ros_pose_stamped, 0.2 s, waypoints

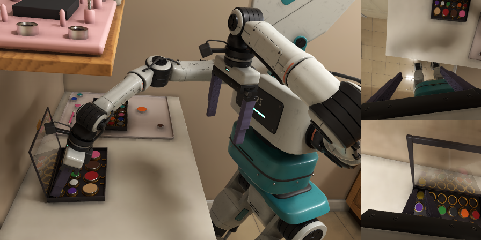R 698 -108 31, 38 -9 -92, -24 -97 0, 25. L 291 64 293, 0 0 -100, 0 -100 0, 128. Base. Camera 713 643 683, -40 -78 -49, -91 40 11
right_pose: {position: {x: 0.6982, y: -0.1076, z: 0.0309}, orientation: {x: 0.973, y: -0.118, z: 0.199, w: 0.024}}
right_gripper: {position: 0.0248}
left_pose: {position: {x: 0.2907, y: 0.0640, z: 0.2933}, orientation: {x: 1.000, y: 0.000, z: 0.000, w: 0.000}}
left_gripper: {position: 0.1280}
base: {forward: 0.0000, left: 0.0000, turn_left: 0.000}

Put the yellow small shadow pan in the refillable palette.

right_pose: {position: {x: 0.6982, y: -0.1076, z: 0.0310}, orientation: {x: 0.973, y: -0.118, z: 0.199, w: 0.024}}
right_gripper: {position: 0.0398}
left_pose: {position: {x: 0.2905, y: 0.0638, z: 0.2931}, orientation: {x: 1.000, y: 0.000, z: 0.000, w: 0.000}}
base: {forward: 0.0000, left: -0.0001, turn_left: 0.000}
